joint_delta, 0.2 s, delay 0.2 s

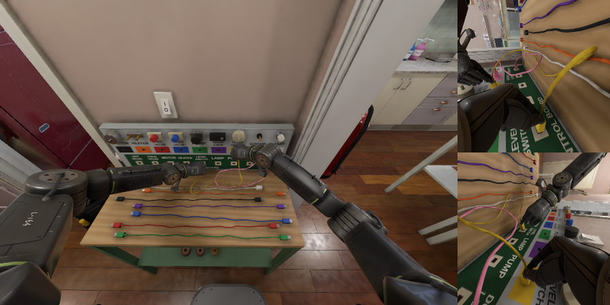R joints 42 26 -50 90 47 -41 -63, 618 -41 964, 77 0 -64, 1 100 0, 0, tips 15 31 105, 15 44 106, 6 38 53, -8 35 47, -19 35 42. L joints 71 39 -111 78 79 3 -63, 614 137 864, 77 -1 -64, 1 100 1, 0, tips 17 -33 105, 14 -46 106, 6 -37 53, -8 -34 48, -18 -34 44. Torso joints 789. Base. Head 0 45. Camera 122 1 1463, 71 0 -70, 0 -100 0

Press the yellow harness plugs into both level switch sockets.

R503498499489505505492500t502533482i506468480m500500500r500499501l500500500 L567441372438460572638500t500465480i507535478m500500500r500500500l500500500 B500500500 E501501
